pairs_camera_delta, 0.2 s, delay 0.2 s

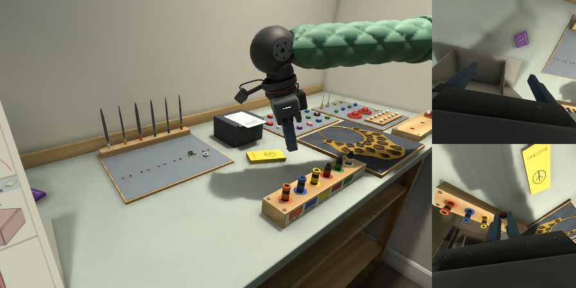R 171 -2 567, 29 87 40, 8 -44 89, 14. L -426 -47 351, 1 90 44, 81 -26 52, 110. Base. Camera 349, -1 -90 -45

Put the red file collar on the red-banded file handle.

R: position x=+65 y=+17 z=-32 rotation rx=-0.6 ry=+14.6 rz=+4.7 grip=-5 | L: position x=+1 y=+0 z=+0 rotation rx=+0.0 ry=+0.0 rz=+0.1 | base forward=+0 left=+0 turn_left=+0.0
